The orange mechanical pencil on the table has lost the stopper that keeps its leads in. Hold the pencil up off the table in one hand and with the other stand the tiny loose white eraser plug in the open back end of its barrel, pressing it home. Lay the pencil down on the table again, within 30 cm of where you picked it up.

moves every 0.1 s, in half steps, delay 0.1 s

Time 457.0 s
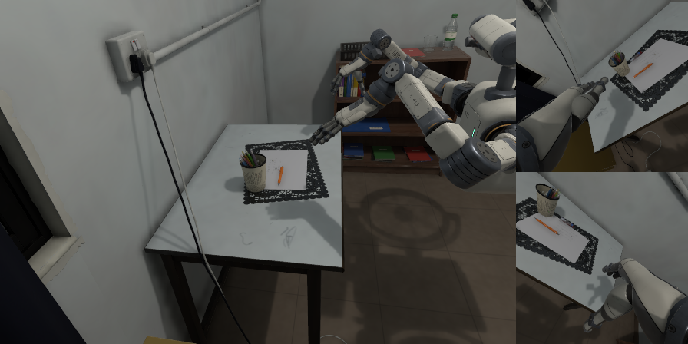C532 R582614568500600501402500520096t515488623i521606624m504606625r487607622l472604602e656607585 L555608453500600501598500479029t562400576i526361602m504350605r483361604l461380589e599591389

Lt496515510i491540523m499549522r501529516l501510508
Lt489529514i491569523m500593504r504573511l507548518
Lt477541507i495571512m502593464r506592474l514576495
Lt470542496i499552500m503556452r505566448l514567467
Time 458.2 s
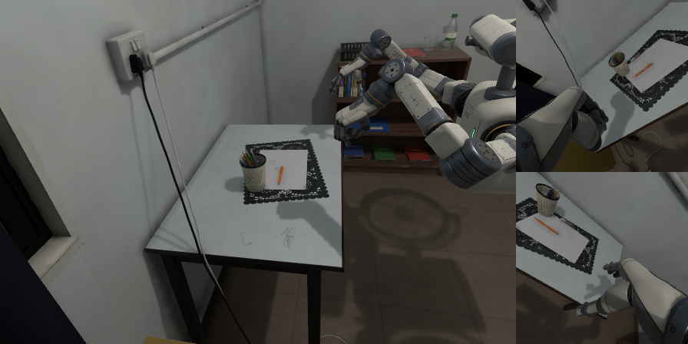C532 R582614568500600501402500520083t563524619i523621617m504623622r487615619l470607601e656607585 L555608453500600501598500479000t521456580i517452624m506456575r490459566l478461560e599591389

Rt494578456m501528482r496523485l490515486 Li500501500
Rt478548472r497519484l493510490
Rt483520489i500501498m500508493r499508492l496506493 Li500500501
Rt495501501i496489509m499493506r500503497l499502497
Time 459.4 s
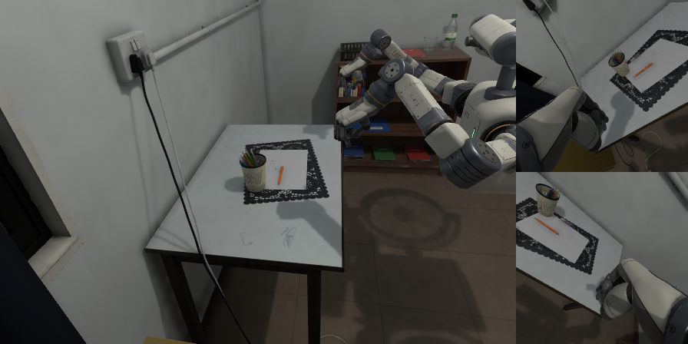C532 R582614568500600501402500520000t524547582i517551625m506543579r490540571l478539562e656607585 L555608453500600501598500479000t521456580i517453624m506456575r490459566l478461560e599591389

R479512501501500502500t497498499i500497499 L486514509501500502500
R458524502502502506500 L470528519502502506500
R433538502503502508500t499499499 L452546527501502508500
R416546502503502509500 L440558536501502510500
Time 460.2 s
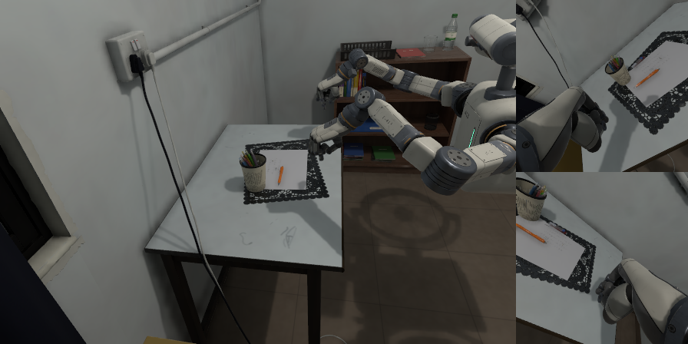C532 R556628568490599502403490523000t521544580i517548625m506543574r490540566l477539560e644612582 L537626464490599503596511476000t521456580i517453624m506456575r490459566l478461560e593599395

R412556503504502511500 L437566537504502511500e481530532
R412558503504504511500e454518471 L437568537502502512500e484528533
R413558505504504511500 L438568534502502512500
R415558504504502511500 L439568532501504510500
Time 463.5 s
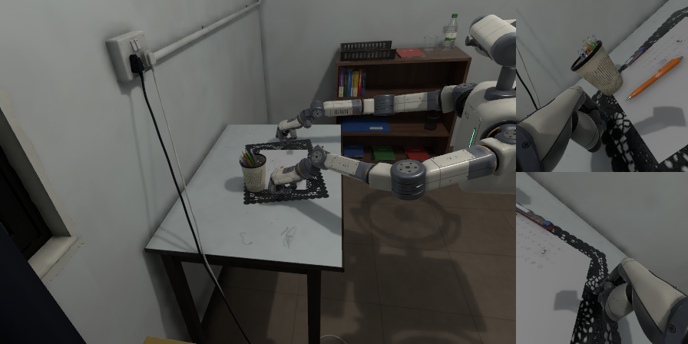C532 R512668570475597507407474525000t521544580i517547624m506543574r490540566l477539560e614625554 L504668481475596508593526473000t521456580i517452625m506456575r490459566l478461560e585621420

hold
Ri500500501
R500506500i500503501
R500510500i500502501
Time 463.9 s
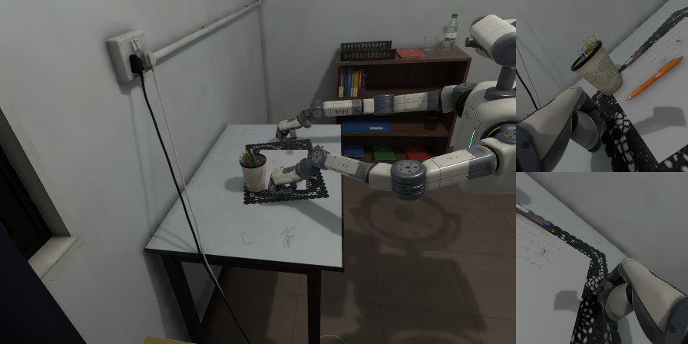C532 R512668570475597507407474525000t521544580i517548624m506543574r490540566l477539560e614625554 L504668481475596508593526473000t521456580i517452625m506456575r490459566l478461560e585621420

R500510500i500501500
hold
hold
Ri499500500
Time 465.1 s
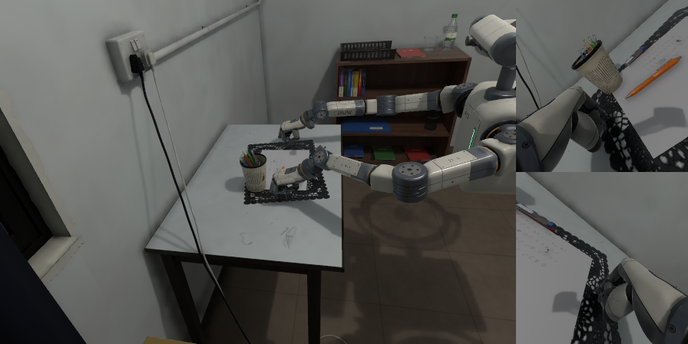C532 R518668568474596507407473525000t521544580i517547624m506543574r490540566l477539560e621629562 L507668479475596508592527473000t521456580i517448626m506456575r490459566l478461560e586621416

R555512481 L528508484i501504499
R557512480i499503501 L528508484
R557512480 L528508484i501505498
R557512480 L529508486
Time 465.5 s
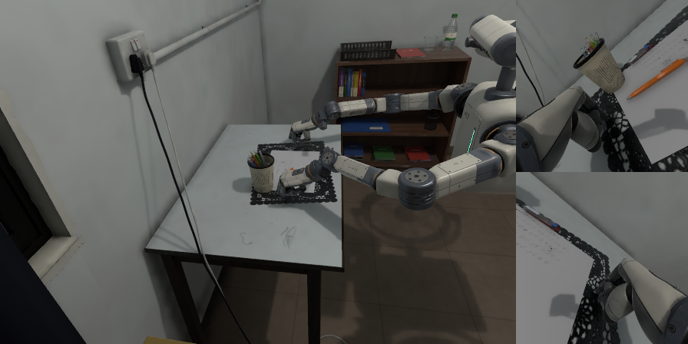C532 R528668564473596507407472525000t521544580i517550625m506543574r490540566l477539560e629630569 L512668477475596508592527473000t521456580i517450625m506456575r490459566l478461560e587621411

R557512480i500497499 L529508486i500504499
R557512480 L529508486i500504499
R557512480i501495498 L528508484e507494477
R556512478 L529508486
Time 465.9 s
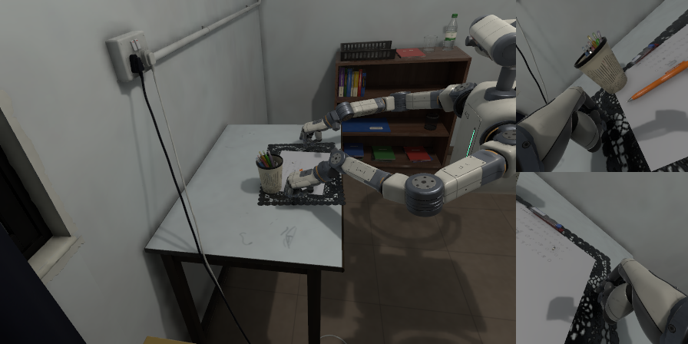C532 R540668560473596507407472525000t521544580i517550625m506543574r490540566l477539560e638631575 L518668474475596508592527473000t521456580i517452625m506456575r490459566l478461560e589622405

R554512479 L529508486
R554512479 L529508486
R556512478 L529508486
R554512479 L528508488i500501499
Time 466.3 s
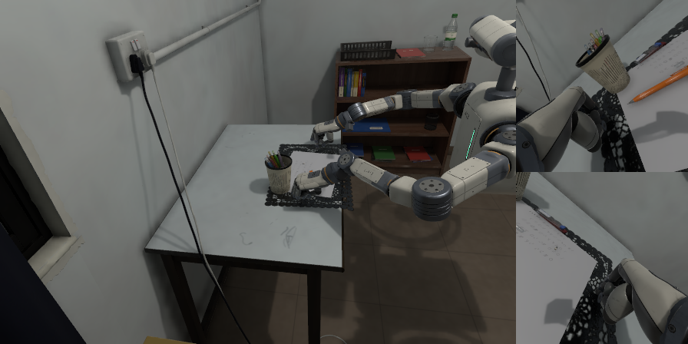C532 R551668556473596507407472526000t521544580i517547624m506543574r490540566l477539560e646631579 L524668471475596508592527473000t521456580i517453624m506456575r490459566l478461560e591621400

R548512481 L526508489
R539514484 L520508491
R530514488 L514506493
R519510493 L509504495
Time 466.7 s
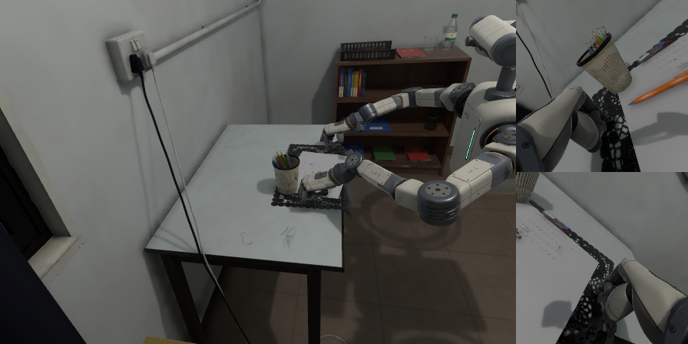C532 R560668553473596507408472526000t521544580i517547624m506543574r490540566l477539560e653630582 L529668469475596508592526473000t521456580i518455624m506456575r490459566l478461560e593621396

R510508499i500501500 L503500497
R504498499499500496500 L502490499
R502482499 L500476500
R503458503e498476505 L508454497t500499500
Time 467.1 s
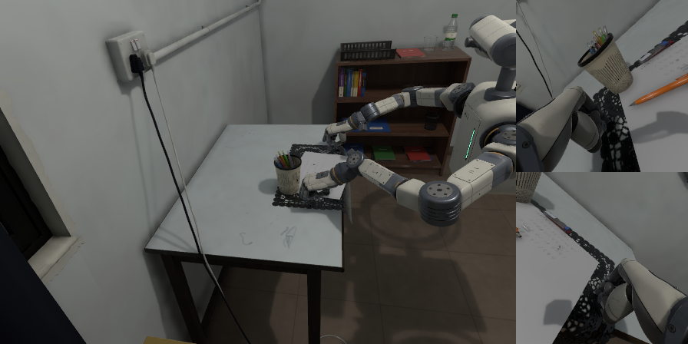C532 R562667552475597507407474526000t521544580i518546624m506543574r490540566l477539560e654630582 L530667468476597508593526473000t521457580i518455623m506456575r490459566l478461560e594621395

R508432512i500502501 L519434489i500498501
R512420517 L528422484
R514418516 L532420483
R512430515 L529432486500500500500i499498501e511466482
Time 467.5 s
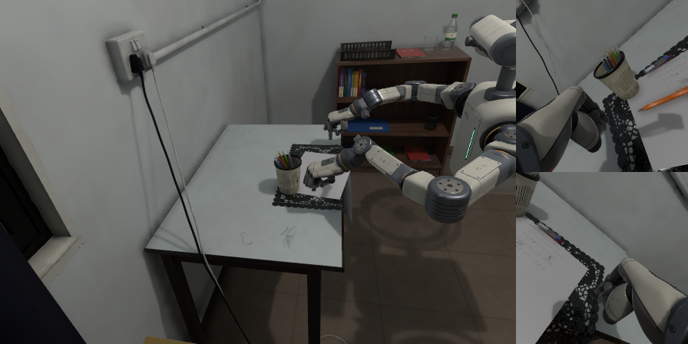C532 R564653555475597507407474526000t521544580i518547624m506543574r490540566l477539560e655624584 L534652466475597508593526473000t521456580i518454624m506456575r490459566l478461560e595616392

R508456510 L518456492e506474487
R504478505 L509478497
hold
hold
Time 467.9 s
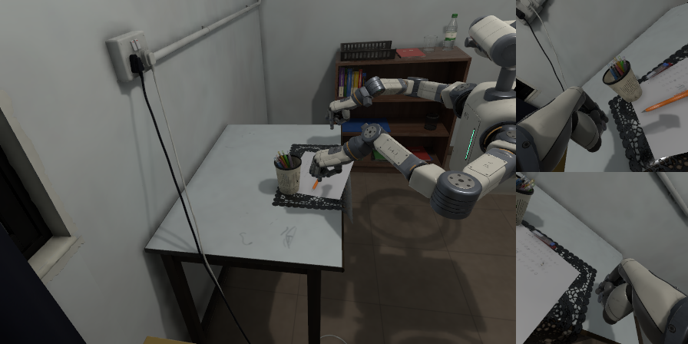C532 R565644557475597507407474526000t521544580i518548625m506543574r490540566l477539560e656620585 L538644464475597507593526473000t521456580i517453624m506456575r490459566l478461560e597610389

hold
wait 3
Li500498501
Lt500499508i499487503
Lt497511532i497471504
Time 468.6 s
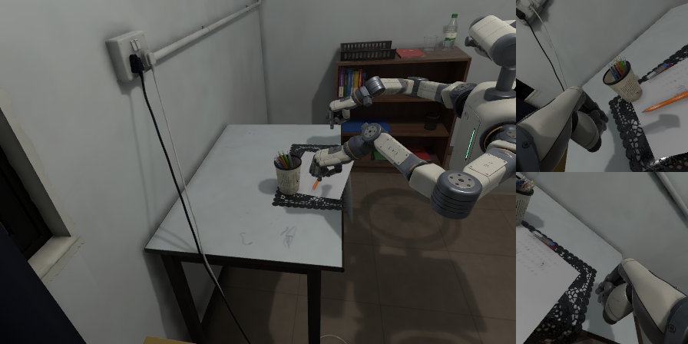C532 R565644556475597507407474526000t521544580i518548625m506543574r490540566l477539560e656620585 L538644464475597507593526473000t521456581i517452625m506456575r490459566l478461560e597610389

Lt495537543i498453501
Lt495554532i499456497l501500500
Lt496546512i500469495
Lt499524500
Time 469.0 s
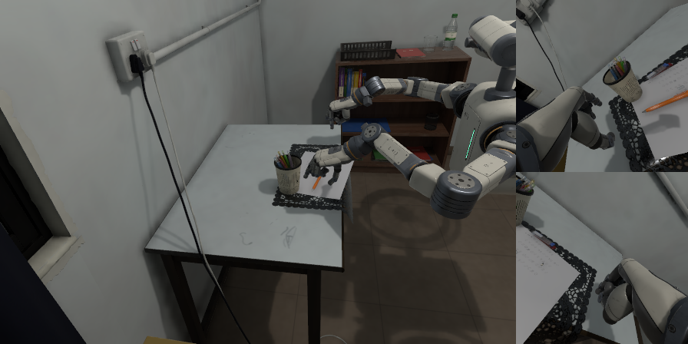C532 R565644556475597507407474526000t521544580i518548625m506543574r490540566l477539560e656620585 L538644464475597507593526473052t516496625i515403626m506456575r490459566l478461560e597610389

Lt499509499
Lt500503499
Ri499501500
Rt500500511i498512503
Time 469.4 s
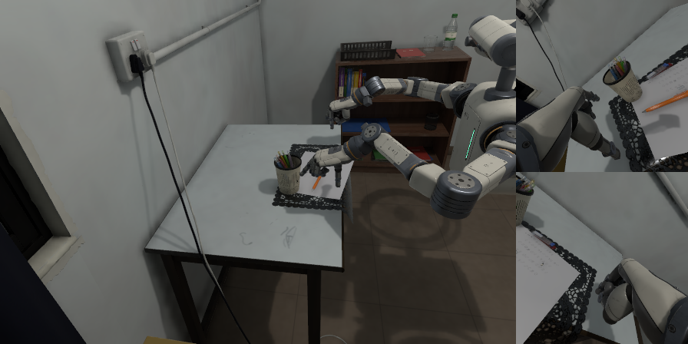C532 R565644556475597507407474526000t521544580i518548624m506543574r490540566l477539560e656620585 L538644464475597507593526473071t515512623i515394624m506456575r490460566l479461560e597610389

Rt498488533i497532504
Rt495462543i496546502l501500500
Rt495449531i499546496
Rt497456512l501500500
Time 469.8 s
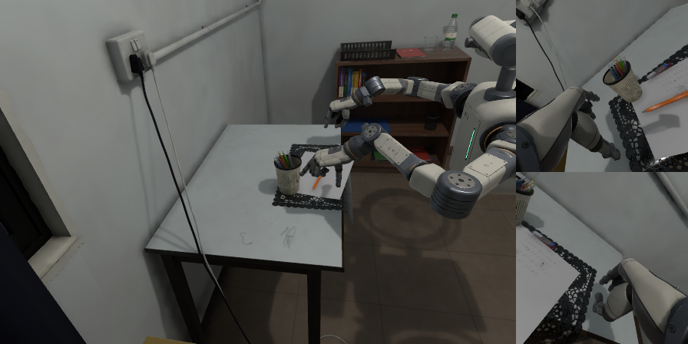C532 R565644556475597507407474526025t518523620i514582629m506543574r490540566l478539560e656620585 L538644464475597507593526473072t515512623i515394624m506456575r490460566l479461560e597610389

Rt498476499i501517496
Rt500490498
Rt500497499
hold
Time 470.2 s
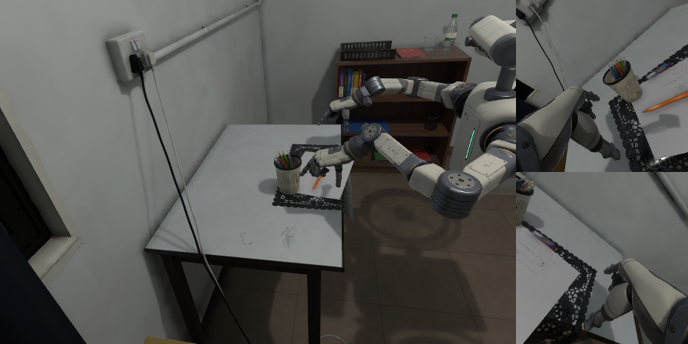C532 R565644556475597507407474526071t515488623i515604624m506543574r490540566l478539560e656620585 L538644464475597507593526473072t515512623i515394624m506456575r490460566l479461560e597610389

hold
R498500501499492498500t499509501i500494501 L508500510499502498500t500489502i500506502
R494500500501484496500t499516500i500488501 L517500519498502494500t500484501i500512502
R492498501502476495500t500515498i500488501 L528502533497504492500t500484497
R490498497502470495500t500512493i500491499 L534504543497506491500t500488492i500512497
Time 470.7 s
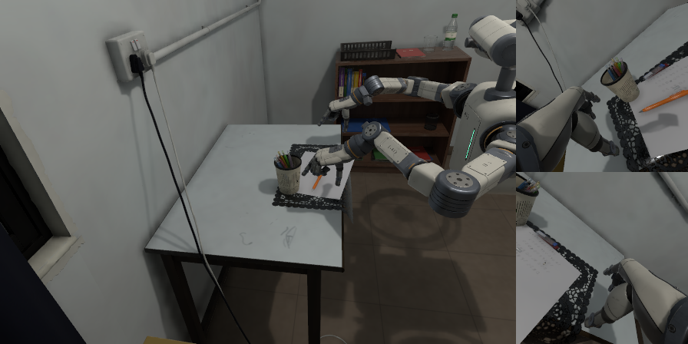C532 R565644556476597506405476520059t515497624i515598626m506543574r490540566l478539560e656620585 L540644466477597507593524472060t515503624i515400625m506456575r490460566l479461560e596610390

R490498497502468495500t501512486i500490489 L536506549496506489500t501488484i500510491
R490498497502466495500t501510486i501488484 L534510550495506487500t501490486i501513484
R490498497502466495500t501511489i501490484 L530514551495506487500t501488490i501511485
R489496498504466494500t501514495i501491491 L525516553495506487500t500490496i501510491
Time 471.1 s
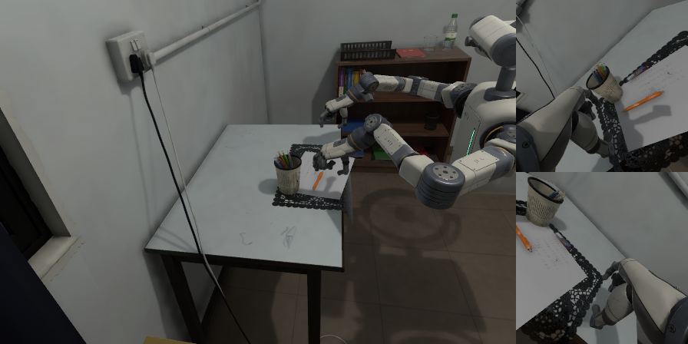C532 R563644556480598503402480494032t516515610i516580613m506543574r490540566l478539560e655619585 L548646477486599505593514466031t516485609i516420613m506456575r490460566l479461560e590609400

R489496499504466494500t501515498i501490497 L516522554496508489500t500495499i500503498
R491498499504466492500i501488499 L508528552494506489500t500496499i501506498m500500498r500500499l500500499e482502551
R490500497502466493500t501504499i501489500 L496534550497506491500t501500500i501505500m500500499r500501500e484502552
R489500498502468495500t500501500i500495500 L483538544497504492500
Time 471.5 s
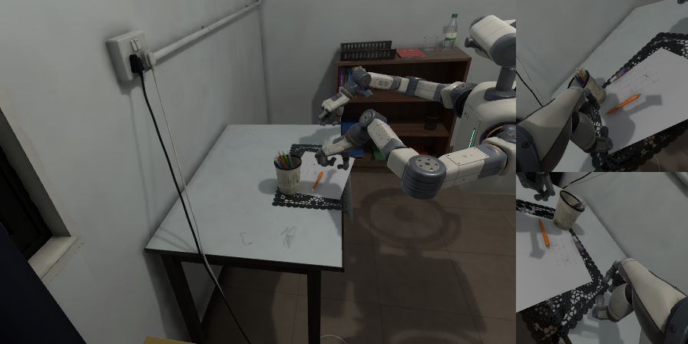C532 R561644555484599501405485471012t517529607i517569608m506543574r490540566l478539560e652619584 L551650487494600502592506462021t516478607i516426608m506456574r490460566l479461560e587610409

R489500498504468494500t500498500i500499500 L475540536498504494500t501500500m500500501
R490498497504466494500t500499499i501494498m500501499r500500498l501501499 L468538530499502496500t500496499i501505498r500499499
R490498497504466492500t500499500i500498500m500501500r500500499l501500500 L463536521499502498500t500488496i502512495m500500497r500500497l501499498
R490500497504466492500t500505498i501494498m500500499l500500499 L465532514t499500500i500499500m500500501r500499500l500500501
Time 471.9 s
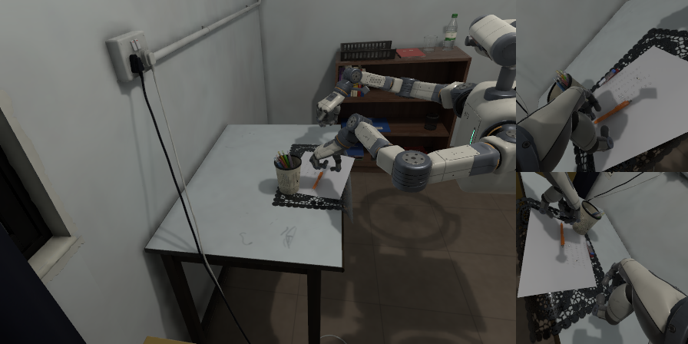C532 R559644554489599500415491449009t517530606i518564607m506543574r490540566l479539560e645620581 L547658496500600500592500460017t517476606i517431608m506456574r490460566l478461559e585613418

R490500495504466494500t501513495i502489495m500500497r500500498l500500497 L474524509t500503501i499495502m500500501r500500501l500500501
R490500495504468494500t500501501i500501501m500500501r500500501l500500501 L483514506
R490498497502470495500t500497502i499505502l500500501e464482483 L492506503
R492498496502472495500e466484482
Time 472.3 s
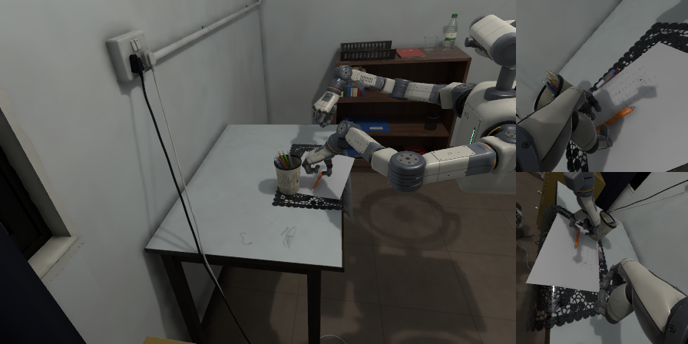C532 R557643554494600501430496429000t518538603i519555605m506543572r490540564l479539558e637619577 L541663498500600500591500459016t517475606i517431608m506456574r490460566l478461560e584616422

R495498498503480497500 L500500500
R497500497501488497500
R498500501
hold
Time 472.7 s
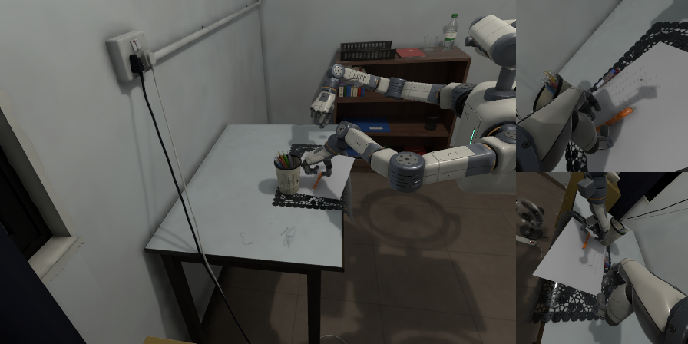C532 R556643553497600502442500418006t518532606i518562608m506544574r490540566l478539560e631617574 L540664498500600500591500459017t517476606i517431608m506456574r490460566l478461560e584616422

hold
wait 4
R501498502
hold
R500500500
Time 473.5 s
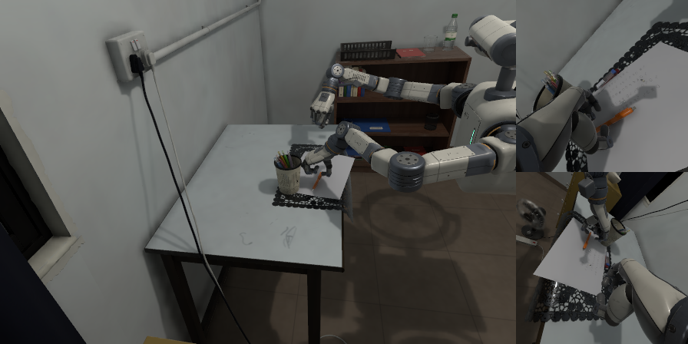C532 R556643553497600502442500418007t518532606i518562608m506544574r490540566l478539560e631616574 L540664498499600500591500459017t517476606i517431608m506456574r490460566l478461560e584616422

hold
L500502500
L503512501
L504522505500502500500
L504528505
L501526502
